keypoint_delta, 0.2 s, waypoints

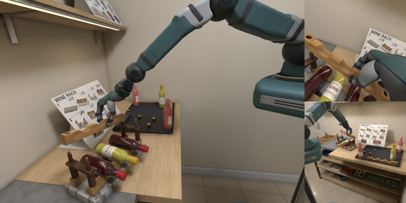R -202 279 547, -13 94 -30, -91 1 42, 18, tips 14 31 124, 20 63 125, 4 63 124. Base. Camera 462, -1 34 94, 100 4 0

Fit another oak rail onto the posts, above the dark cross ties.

R503506499480499504507498491t503530487i500480492m501490496 B500500500
